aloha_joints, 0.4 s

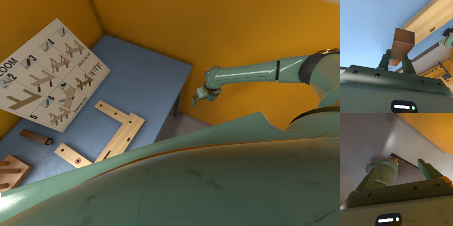R joints 55 54 -95 96 79 -67 69, 377 -288 -9, -2 1 -100, 1 -100 -1, 110. L joints -56 37 40 114 109 -121 17, 55 480 72, -32 -32 -89, -11 -92 37, 31. Torso joints 412. Base. Camera 111 4 627, 37 -13 -92, -30 -95 2
[-0.976, 0.651, 0.700, 1.995, 1.908, -2.103, 0.301, 0.28, 0.961, 0.936, -1.655, 1.670, 1.387, -1.173, 1.205, 1.00, 0.412, 0.000, 0.000, 0.000]

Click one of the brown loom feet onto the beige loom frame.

[-0.949, 0.492, 0.773, 2.151, 1.925, -2.181, -0.214, 0.19, 0.960, 0.933, -1.655, 1.665, 1.386, -1.171, 1.203, 1.00, 0.413, 0.000, 0.000, 0.000]
